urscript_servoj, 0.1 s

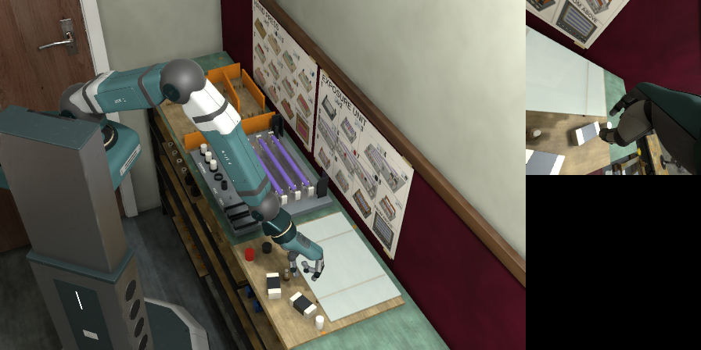R joints 97 55 98 -11 -15, -11 -606 951, -16 -1 -99, 8 -100 0, 18, tips 15 24 124, 15 70 125, 7 44 74. Torso joints 811. Base. Camera -989 -807 2225, 70 22 -68, 31 -95 0
servoj([1.6973, 0.9636, 1.7052, -0.1900, -0.2638])
rq_move(208)
set_thumb([0.015, 0.024, 0.124])
set_index([0.015, 0.070, 0.125])
set_middle([0.007, 0.044, 0.074])
set_torso([0.811])
set_base([0.000, 0.000, 0.0000])

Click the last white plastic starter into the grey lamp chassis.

servoj([1.7448, 1.0500, 1.5233, -0.0963, -0.2759])
rq_move(209)
set_thumb([0.015, 0.025, 0.124])
set_index([0.015, 0.069, 0.125])
set_base([0.000, 0.000, -0.0003])
